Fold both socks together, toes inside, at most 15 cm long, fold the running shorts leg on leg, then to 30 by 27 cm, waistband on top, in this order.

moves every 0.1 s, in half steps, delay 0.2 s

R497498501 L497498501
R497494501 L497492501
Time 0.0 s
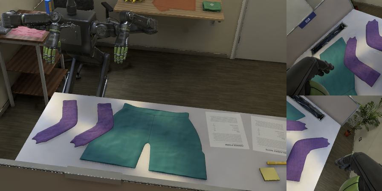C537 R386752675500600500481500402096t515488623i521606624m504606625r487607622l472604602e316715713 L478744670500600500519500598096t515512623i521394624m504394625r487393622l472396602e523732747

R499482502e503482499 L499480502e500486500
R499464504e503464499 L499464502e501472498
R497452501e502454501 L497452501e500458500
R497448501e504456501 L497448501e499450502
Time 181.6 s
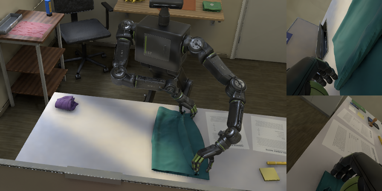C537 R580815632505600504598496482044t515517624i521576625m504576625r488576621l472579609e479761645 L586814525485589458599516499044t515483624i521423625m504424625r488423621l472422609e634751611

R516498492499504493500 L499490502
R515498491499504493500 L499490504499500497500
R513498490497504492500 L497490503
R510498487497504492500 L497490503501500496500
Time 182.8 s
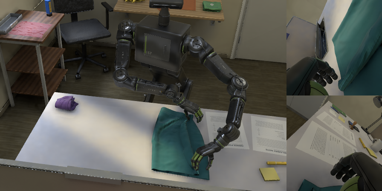C537 R588814619522597495593478470043t515518624i521576625m504576625r488576621l472579609e482766648 L585810525490590458599510499044t515483624i521423625m504424625r488423621l472422609e635749611

R502496473496508494500 L496494505501498496500
R502496473496508494500 L494496504
R500496472496508494500 L494496504501500496500
R500496472496508494500 L494496504
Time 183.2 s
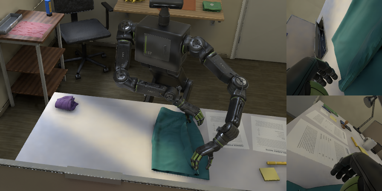C537 R588814612526596491590473465043t515518624i521576625m504576625r488576621l472579609e483767649 L585810525493591458600508500044t515483624i521423625m504424625r488423621l472422609e635748611

R500496474496508494500t501500500 L494494504499500497500
R502496475497508497500 L492494503500500496500
R502496475497506497500 L492494503
R502496475498506495500 L493498506503500499500
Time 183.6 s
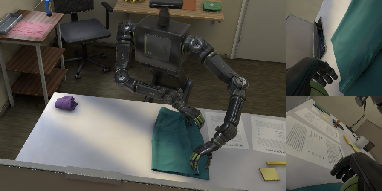C537 R589813604529595487586468460043t515518624i521576625m504576625r488576621l472579609e484768649 L583809526495591459600505500044t515483624i521423625m504424625r488423621l472422609e635747610

R500496474498506495500 L493498506503500497500
R501498477497506497500 L492496503
R501498477497504497500 L492494503501500498500
R502498479498504495500 L493494506501500498500
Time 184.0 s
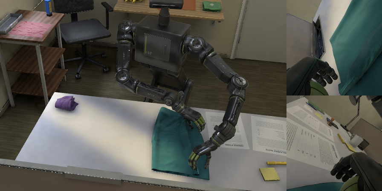C537 R589813599531594484584465458043t515518624i521576625m504576625r488576621l472579609e486768649 L582810526497592460600504500044t515483624i521423625m504424625r488423621l472422609e635747609

R502496479498504495500 L493496506501500496500
R501496481497504497500 L494496504
R500496483 L492496503501500498500
R500498483499504497500 L492496503501500498500
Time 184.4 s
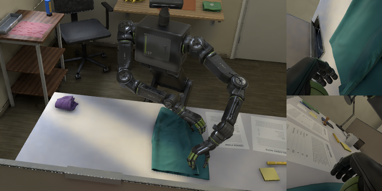C537 R590813593534592482581462456043t515518624i521576625m504576625r488576621l472579609e488767649 L581809527498592461600502500044t515483624i521423625m504424625r488423621l472422609e634746609

R502496486 L494496504
R501496487499502497500e509488493 L496496505501500498500
R500498489496502499500e508486490 L496496505e496494494
R499498491e507486492 L494496504
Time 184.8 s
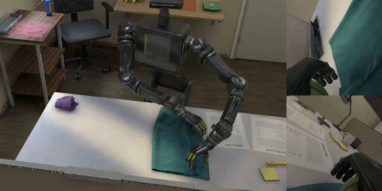C537 R590813589535592481580460454043t515518624i521576625m504576625r488576621l472579609e490766648 L580809527500592462600500500044t515483624i521423625m504424625r488423621l472422609e634746609

R500496496e507490494 L497496503501500498500
Re505496498
L499498502
hold
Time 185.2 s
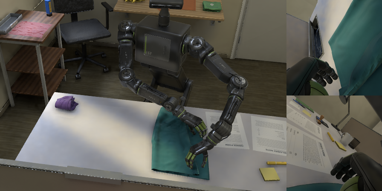C537 R590813588535591479579459454043t515518624i521576625m504576625r488576621l472579609e490764646 L579809527500593462600500500044t515483624i521423625m504424625r488423621l472422609e633745608

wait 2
R496490505 L497496507503500499500
R493484506 L496496511503500497500
R490478504e495506502 L495496513504498495500
R488478504501500503500e491506505 L494496515507498494500
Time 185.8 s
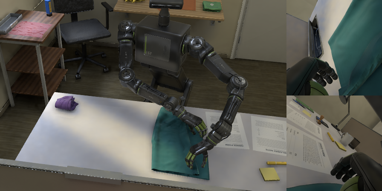C537 R590811588535591479579459454043t515518624i521576625m504576625r488576621l472579609e489764646 L579809528501593464600499500044t515483624i521423625m504424625r488423621l472422609e633745608

R483482504 L491496516509498493500
R483488506501500503500 L489498517509498493500
R478494506 L490498520509498493500
R473496508503500503500 L490498520509498493500
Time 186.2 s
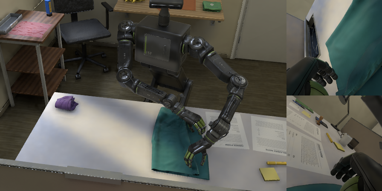C537 R587808588534592480580461454043t515518624i521576625m504576625r488576621l472579609e486765647 L578809531506595469600494501044t515483624i521423625m504424625r488423621l472422609e633744607

R468498511503500503500 L491496518509498493500
R466498510503500503500 L491498518509496493500
R466500510502500505500 L491498518509496493500
R468500511502500505500 L491500516509496493500
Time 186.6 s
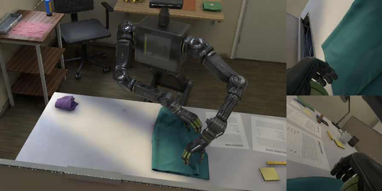C537 R580808590531593482581464453043t515518624i521576625m504576625r488576621l472579609e480765647 L576810535512596477599488503044t515483624i521423625m504424625r488423621l472422609e632743606

R470500511503500503500 L492502514509496493500
R472502510503500503500 L490506515510496496500
R477506508 L492508514509496495500
R480512507501500503500 L493510512509496495500
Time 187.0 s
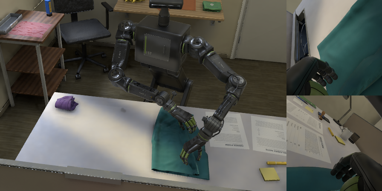C537 R574809592528594484582467452043t515518624i521576625m504576625r488576621l472579609e474765648 L575811538517597483599484504044t515483624i521423625m504424625r488423621l472422609e630743605

R483516506500500504500 L494510510508498497500
R484516507501500503500 L494510509505498498500
R487514506501500503500 L494508509505496498500
R490512504 L495506507
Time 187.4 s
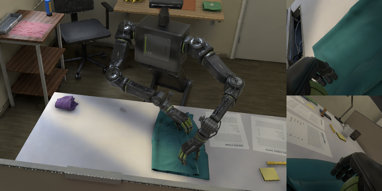C537 R569812593526595485582470452043t515518624i521576625m504576625r488576621l472579609e472766649 L573814541520597490598480506044t515483624i521423625m504424625r488423621l472422609e628744603

hold
R499500504
L499498502500500500500
hold
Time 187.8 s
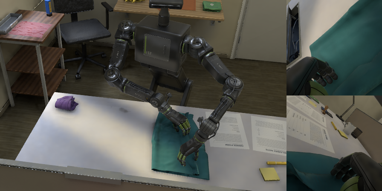C537 R568814593525596485583471452043t515518624i521576625m504576625r488576621l472579609e471766650 L573815541521597492598479507044t515483624i521423625m504424625r488423621l472422609e627744603

hold
Re500482489
Re499468482
Re501468481
R502498501 L503496503
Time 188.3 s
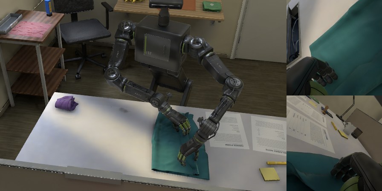C537 R568814593525596485583470452043t515518624i521576625m504576625r488576621l472579609e471763648 L573815541521597492598479507044t515483624i521423625m504424625r488423621l472422609e627744603

R506498502e509504499 L507496503
R509498504e513514505 L512498503502500501500
R512498503e515516506 L513498501
R514496502499500497500e515516506 L514498502
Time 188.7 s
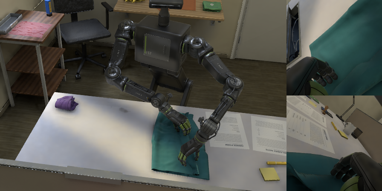C537 R569814593525596485583471452043t515518624i521576625m504576625r488576621l472579609e472762647 L574815541521598493598480506044t515483624i521423625m504424625r488423621l472422609e627744603

R514498502e517516507 L516498502501500498500
R516498502499500497500 L517498500
R516498502499500497500 L519498501
R516498502497500497500 L521498502
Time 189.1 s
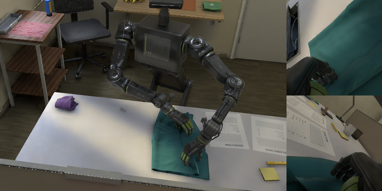C537 R573814593527595484582469452043t515518624i521576625m504576625r488576621l472579609e475765649 L578815541521597494598479506044t515483624i521423625m504424625r488423621l472422609e628744604

R518496503497500497500t500499500 L523496503
R520496504498500495500 L523496503501500503500
R519496506496498494500 L522498505
R519496506496498494500 L524498505
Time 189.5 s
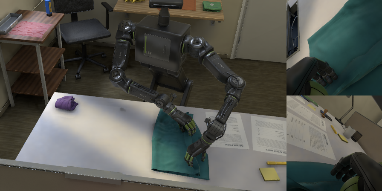C537 R578814593530594483581466453044t515517624i521576625m504576625r488576621l472579609e478767649 L584815541520598494598480506044t515483624i521423625m504424625r488423621l472422609e631744605

R519496506496498494500 L525496503
R521496506497496492500 L523496503
R519498506497496492500 L523498503499500502500
R519496506496498494500 L525498503
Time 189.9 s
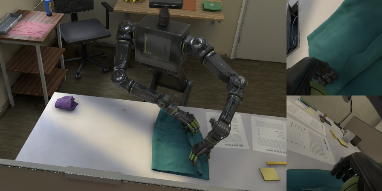C537 R583814594535592481581460456044t515517624i521576625m504576625r488576621l472579609e480768649 L589815541520598494598480506044t515483624i521423625m504424625r488423621l472422609e633743607

R521496506t500501500 L525498503
R519496506497500497500 L523498503
R517498505497500497500 L523498503
R518496503499500497500 L522498505499500502500
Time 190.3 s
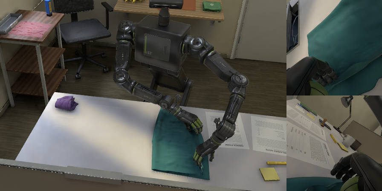C537 R587813594537591480580458457044t515517624i521576625m504576625r488576621l472579609e484769650 L594815541519598494598481506044t515483624i521423625m504424625r488423621l472422609e635743609

R518496503499500497500 L520498504
R516498504499500497500 L521498502
R516498504499500497500 L518498503i501502500
R514496503 L516498504
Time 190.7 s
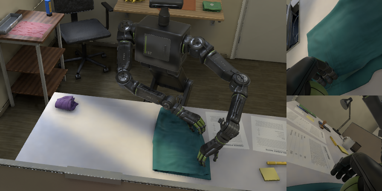C537 R591813594539590479579456458043t515518624i521576625m504576625r488576621l472579609e487770650 L598815541518598494598482506044t515483624i521423625m504424625r488423621l472422609e637743610

R512496503 L514496503
R509498504 L512496503500498500500
R509498504498500499500e510494496 L510498502m499499501
Re507492494 L506498502500500500500e499496497
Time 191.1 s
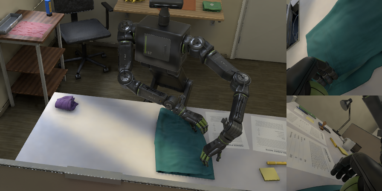C537 R594813595540589479579455458043t515518624i521576625m504576625r488576621l472579609e490770650 L602815541518598494598482507044t515483624i522424625m504424625r488423621l472422609e638742611

Li499502501e498492495
hold
L499498502500500500500i499502500m500499500
hold
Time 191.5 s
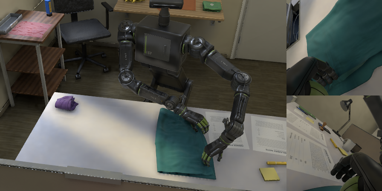C537 R594813594540589478579455458043t515518624i521576625m504576625r488576621l472579609e490769650 L602815541518598494598482507044t515483624i521424626m503424626r488423621l472422609e638741611

Lm501499500
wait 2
R499494504 L503496503i501500500
R499490504e503504503 L507494503499500502500
R499486504e503506503 L507490503i501500499
